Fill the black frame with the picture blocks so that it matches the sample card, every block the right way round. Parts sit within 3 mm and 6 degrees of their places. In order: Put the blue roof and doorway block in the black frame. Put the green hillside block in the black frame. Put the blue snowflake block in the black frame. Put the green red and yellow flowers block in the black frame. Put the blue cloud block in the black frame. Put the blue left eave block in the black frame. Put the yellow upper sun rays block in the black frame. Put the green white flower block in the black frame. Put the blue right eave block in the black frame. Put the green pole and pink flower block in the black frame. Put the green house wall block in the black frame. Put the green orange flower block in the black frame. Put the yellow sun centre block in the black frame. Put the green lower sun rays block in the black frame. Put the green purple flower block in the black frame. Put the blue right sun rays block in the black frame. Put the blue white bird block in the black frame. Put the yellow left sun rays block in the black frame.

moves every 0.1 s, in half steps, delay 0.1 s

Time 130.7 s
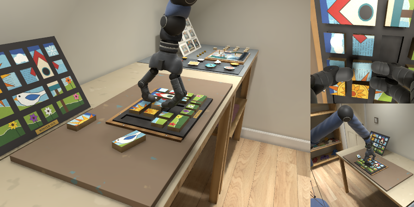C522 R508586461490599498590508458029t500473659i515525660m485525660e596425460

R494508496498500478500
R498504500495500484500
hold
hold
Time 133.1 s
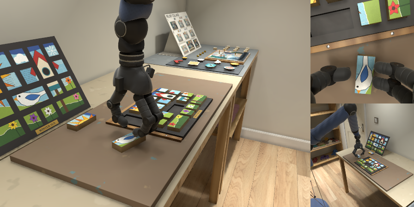C522 R489585411501600501576500435038t500469658i515529660m485529660e562425445

R500518494
R502508500
R502500498
hold
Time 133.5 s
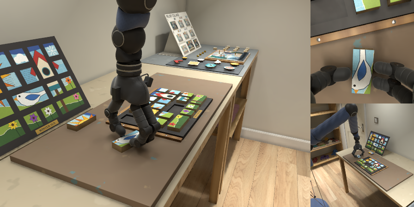C522 R488590408500600500575500434038t500469658i515529660m485529660e559428444

hold
Rt500506500i500495500m500495500
hold
Ri500495500m500495500
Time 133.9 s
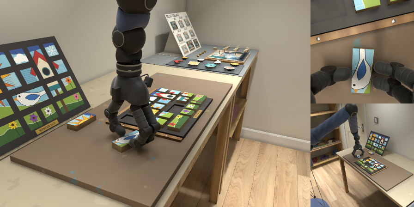C522 R487590408500600500575500434036t500470659i515529660m485529660e559428444

Rt500499499i500499499m500499499
Rt500501499i500498499m500498499
Ri500498498m500498498
R502494500t500503499i500497499m500497499
R502482500
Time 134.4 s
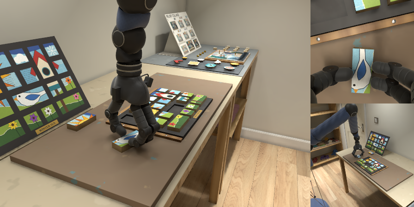C522 R487590408500600500575500434031t500472658i515526660m485526660e559428444

R504470502
R511464513500498500500t500503499
R524464530500496502500i500497499m500497499
R541470559500490504500t500504498e566482525
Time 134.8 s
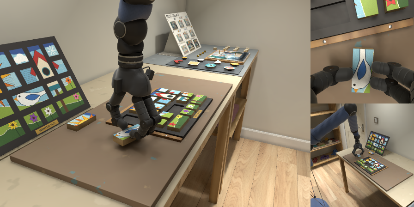C522 R490583411499600500576500435029t500473658i515525660m485525660e566425447

R554476580500486506500t500505498i500496499m500496499e575464514
R564484595503486508500e577458506
R568488599503486508500e583470514
R570492605503484508500e592488525
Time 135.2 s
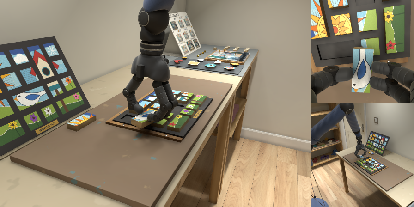C522 R500580428495600500581504442029t500473658i515525660m485525660e579418449

R571494611503482508500e594496527
R573498609505484508500e588496521
R568498601505486508500e575494514
R554498578504488506500
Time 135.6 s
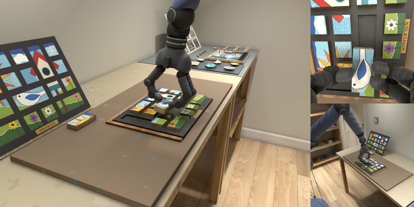C522 R515580450489599500587510453029t500473659i515525660m485525660e600415453

R536498553504492504500
R520498527502496502500
hold
R502496500
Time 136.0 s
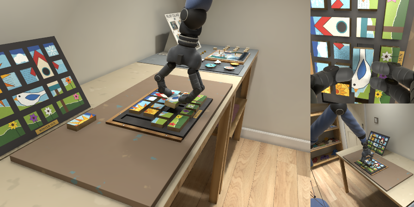C522 R522581461486599500590513457029t500473659i515525660m485525660e609414454

R502496498502500498500
hold
hold
R502508500500500498500
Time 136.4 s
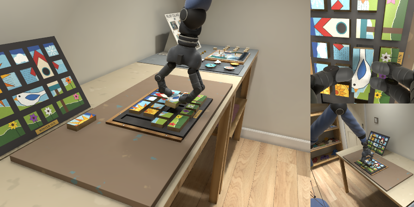C522 R522580461487599501590512458029t500473659i515525660m485525660e609413454

R502524500498500496500
R502528500
R504520500
R506506500
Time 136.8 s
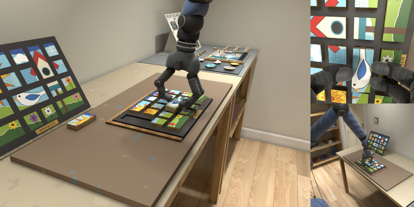C522 R522586461489599500590510457029t500473659i515525660m485525660e606417456

R506498500
R504498498504500498500
R502502496507500491500
R498506496505500484500
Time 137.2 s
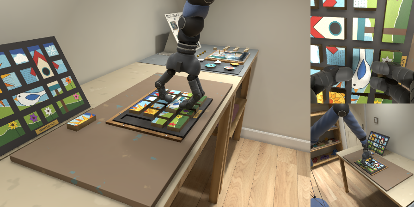C522 R523586461490599501590510458029t500473659i515524660m485524660e605417456

R496506498496500478500
R498504500495500482500
hold
hold
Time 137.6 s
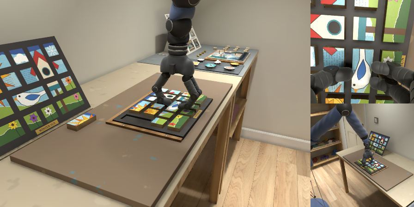C522 R522588461503600500591498458029t500473659i515524660m485524660e595418454

hold
R502496498t500502499i500499499m500498499
R502494498t500499500i500501500m500501500
R502490498t500498500i500502500m500502500
R502480498t500496500i500504500m500504500
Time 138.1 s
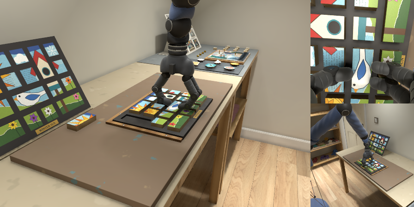C522 R522587461503600500591498458029t500472659i515525660m485525660e595418454

R500472498i500505500m500505500
R485476493
R465484485i500502500m500502500
R432492473e446518496
